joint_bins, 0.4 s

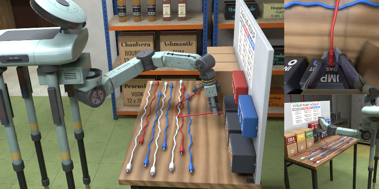R joints -47 101 82 91 -94 -89 -41, 815 1 68, 21 -1 -98, 6 100 0, 17. Torso joints 608. Base. Camera 581 -1542 889, -6 90 -42, 100 5 -5

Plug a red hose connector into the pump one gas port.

130 129 129 123 128 129 131 0 128 128 128 128
